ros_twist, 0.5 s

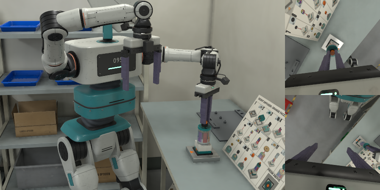R 431 -92 1166, 0 0 -100, 0 100 0, 128. L 459 240 951, 0 0 -100, 20 -98 0, 19. Base. Camera 1350 -830 1514, -74 60 -31, 62 78 1

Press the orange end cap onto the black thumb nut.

right_twist: {linear: {x: 0.000, y: 0.000, z: 0.000}, angular: {x: 0.00, y: 0.00, z: 0.00}}
right_gripper: {position: 0.128}
left_twist: {linear: {x: 0.000, y: 0.000, z: 0.000}, angular: {x: 0.00, y: 0.00, z: 0.00}}
left_gripper: {position: 0.034}
cmd_vel: {linear: {x: 0.000, y: 0.000}, angular: {z: 0.000}}
